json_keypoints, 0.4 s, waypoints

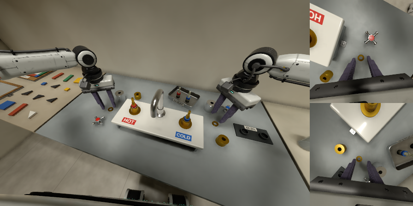R 460 -263 55, 1 -1 -100, 93 36 0, 45. L 497 285 32, 0 0 -100, -34 94 0, 45. Base. Camera 150 7 443, 69 6 -73, 9 -100 0
{"right": {"points": [459.3, -261.9, 175.2, 430.0, -274.5, 55.1, 490.4, -251.0, 55.4]}, "left": {"points": [496.8, 284.8, 152.5, 486.1, 315.4, 32.5, 507.9, 254.4, 32.5]}, "base": [0.0, 0.0, 0.000]}

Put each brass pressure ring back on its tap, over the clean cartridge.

{"right": {"points": [450.0, -267.0, 152.0, 419.2, -277.5, 32.0, 480.5, -256.7, 31.9]}, "left": {"points": [496.9, 284.8, 152.4, 486.3, 315.6, 32.4, 508.0, 254.6, 32.3]}, "base": [-0.1, 0.0, 0.000]}
